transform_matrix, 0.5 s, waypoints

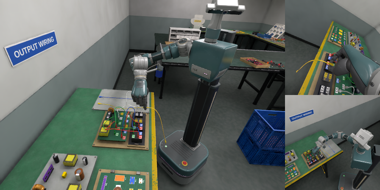R 523 -6 955, -9 18 -98, 74 67 5, 1, tips 15 35 124, 16 56 125, 7 45 65, -10 42 57, -22 41 52. Base. Camera 942 457 1425, -55 -64 -54, -78 62 5
matrix: -0.666 0.740 -0.094 0.523 0.719 0.671 0.181 -0.006 0.197 0.053 -0.979 0.955; gripper: 0.001; thumb: 0.015 0.035 0.124; index: 0.016 0.056 0.125; middle: 0.007 0.045 0.065; ring: -0.010 0.042 0.057; little: -0.022 0.041 0.052
base: 0.000 0.000 0.000

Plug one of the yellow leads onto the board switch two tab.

matrix: -0.646 0.742 -0.178 0.563 0.695 0.668 0.264 -0.062 0.315 0.047 -0.948 0.893; gripper: 0.000; thumb: 0.016 0.049 0.120; index: 0.018 0.043 0.121; middle: 0.007 0.045 0.063; ring: -0.010 0.043 0.056; little: -0.022 0.041 0.051
base: 0.000 0.000 0.001
